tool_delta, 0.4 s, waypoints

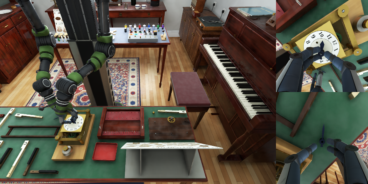R -545 816 605, -3 100 3, -64 -4 76, 25, tips 0 -22 145, 12 20 146, -12 20 146. L -399 722 489, 3 100 4, -58 4 -81, 9, tips 0 14 145, 12 -12 146, -12 -12 146. Base. Camera 1655, -1 71 71, 100 1 0

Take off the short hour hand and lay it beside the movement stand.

R500501461500500500568t500463500i500538500m500538500 L500496476500500500491t500497499i500503499m500505498 B500500500
